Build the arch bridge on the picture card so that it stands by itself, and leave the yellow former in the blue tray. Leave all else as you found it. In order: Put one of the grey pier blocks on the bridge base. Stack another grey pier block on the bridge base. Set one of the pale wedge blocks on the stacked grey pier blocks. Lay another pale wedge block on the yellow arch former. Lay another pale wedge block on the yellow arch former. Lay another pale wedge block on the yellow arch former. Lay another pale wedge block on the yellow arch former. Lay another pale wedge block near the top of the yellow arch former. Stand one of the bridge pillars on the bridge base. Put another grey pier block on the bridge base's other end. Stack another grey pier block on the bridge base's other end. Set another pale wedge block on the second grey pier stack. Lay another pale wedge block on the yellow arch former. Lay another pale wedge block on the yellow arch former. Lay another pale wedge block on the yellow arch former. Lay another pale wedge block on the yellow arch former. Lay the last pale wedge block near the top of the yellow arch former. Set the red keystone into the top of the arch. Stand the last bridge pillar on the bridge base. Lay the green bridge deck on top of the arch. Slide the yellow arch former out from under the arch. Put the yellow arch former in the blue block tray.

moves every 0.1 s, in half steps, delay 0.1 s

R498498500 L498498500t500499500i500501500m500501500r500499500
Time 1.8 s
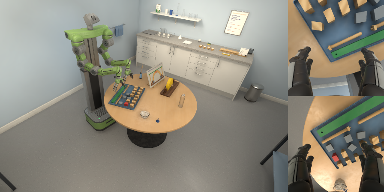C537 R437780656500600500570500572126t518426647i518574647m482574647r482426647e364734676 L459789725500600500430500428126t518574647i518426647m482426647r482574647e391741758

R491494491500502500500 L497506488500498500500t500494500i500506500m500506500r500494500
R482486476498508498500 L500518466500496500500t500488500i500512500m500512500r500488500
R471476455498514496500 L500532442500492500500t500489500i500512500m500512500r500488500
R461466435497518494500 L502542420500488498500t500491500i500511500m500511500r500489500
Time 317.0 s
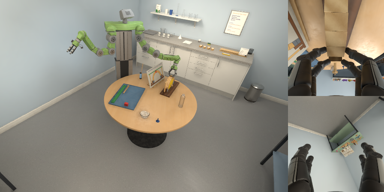C537 R290689700444571457526466410126t518426647i518574647m482574647r482426647e360708754 L614778747476586455588500452044t518529647i518469647m482477646r482523646e555719796

Lt500505500i500495500m500493500r500507500
Li500496500m500491500r500508500
Li500498500r500507501
hold
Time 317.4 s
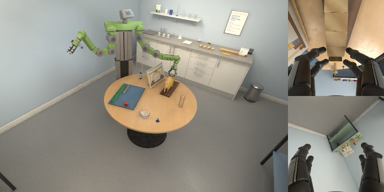C537 R290689700444571457526466410126t518426647i518574647m482574647r482426647e360708754 L614778747476586455588500452052t518534647i518465647m482470646r482530646e555719796

hold
Lr500501500
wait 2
L501482506t500502500i500499500m500497501r500503500
L503464512
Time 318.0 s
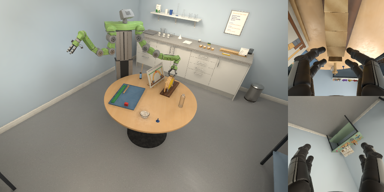C537 R290689700444571457526466410126t518426647i518574647m482574647r482426647e360708754 L614778747476586455588500452054t518535647i518465647m482466646r482534647e555719796

L506446517m500498500r500502500
L508436519i500499500
L506436515
L501450508
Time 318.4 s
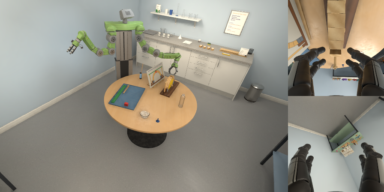C537 R290689700444571457526466410126t518426647i518574647m482574647r482426647e360708754 L615768749476586455588499452056t518536647i518464647m482464647r482536647e556716797

L500472502
L500488500
hold
hold
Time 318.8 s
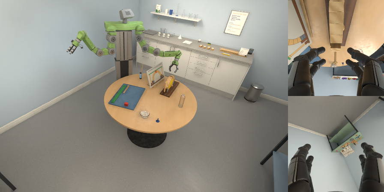C537 R290689700444571457526466410126t518426647i518574647m482574647r482426647e360708754 L616761750476586455588500452056t518536647i518464647m482464646r482536647e556713797

hold
B501492494
B502479483
L492496499500500500500 B502465472
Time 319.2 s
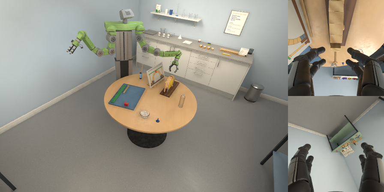C537 R290689701444571457525466410126t518426647i518574647m482574647r482426647e359708754 L615762749475586455588500452056t518536647i518464647m482464646r482536647e556713796

B502455464
B503448459
B503445457
B503449460
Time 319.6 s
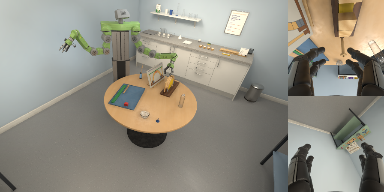C537 R261689710440571463516466407126t518426647i518574647m482574647r482426647e336708756 L590761726471586458582500443056t518536647i518464647m482464646r482536647e536714779

B502458466
B502470475
B501484486
B503492492
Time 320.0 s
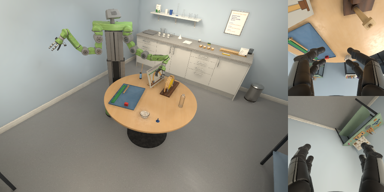C537 R232691722437571469506465406126t518426647i518574647m482574647r482426647e313708761 L561760705467586461576499435056t518536647i518464647m482464646r482536647e515713763

B508487489
B516474479
B522461469
B527452461
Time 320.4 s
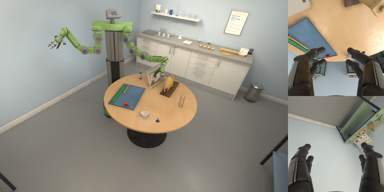C537 R228687727434570471504465406126t518426647i518574647m482574647r482426647e305708761 L555763696464585462574500432056t518536647i518464647m482464646r482536647e507713755

B529447458
B528449459
B525455464
B519466472
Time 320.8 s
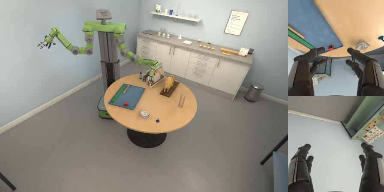C537 R193691732433572480492466406126t518426647i518574647m482574647r482426647e280708759 L516761664462586467565500424056t518536647i518464647m482464646r482536647e479714730

B512479482
B505492492
hold
hold
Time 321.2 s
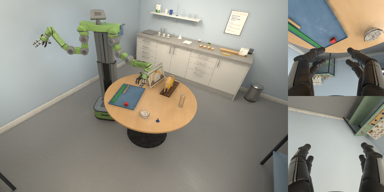C537 R182690740432571484486465407126t518426647i518574647m482574647r482426647e268708760 L499761652460586469560500420056t518536647i518464647m482464646r482536647e465713719

hold
hold
hold
hold
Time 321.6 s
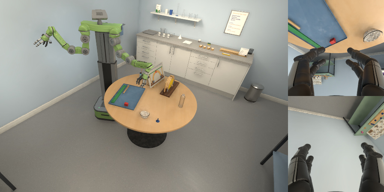C537 R184689740431571484487466407126t518426647i518574647m482574647r482426647e268708760 L501762652459586469560500420056t518536647i518464647m482464646r482536647e466713719

hold
hold
hold
L500502502
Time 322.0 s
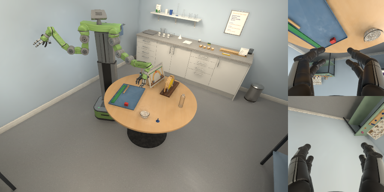C537 R182689739431571484486466407126t518426647i518574647m482574647r482426647e268708760 L500761652459586469560500420056t518536647i518464647m482464646r482536647e465713719

L486512495500494500500
L473526487500488500500
L458542477500482500500
L445556472498478500500
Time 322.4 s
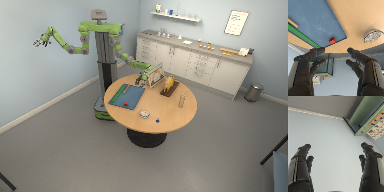C537 R183689739431571484486466407126t518426647i518574647m482574647r482426647e268708760 L498764650460586467564500423056t518536647i518464647m482464646r482536647e463716719

L435570467498472500500
L433576465498468500500
L432578463498468502500
L430578462498468502500
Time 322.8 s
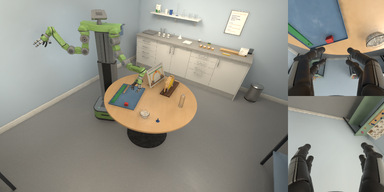C537 R183689739431571484486466407126t518426647i518574647m482574647r482426647e268708760 L485778642467586460577500437057t518537647i518464647m482464646r482536647e451728722

L430578462498468500500
L432576463498470500500
L437570465498472500500
L443562470498474500500
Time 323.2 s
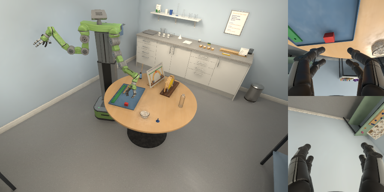C537 R183689739431571484486466407126t518426647i518574647m482574647r482426647e268708760 L471795634476585453590500456057t518537647i518464647m482464646r482536647e440737725

L456548477498480500500
L471532485498486500500
L487514493498492500500
hold
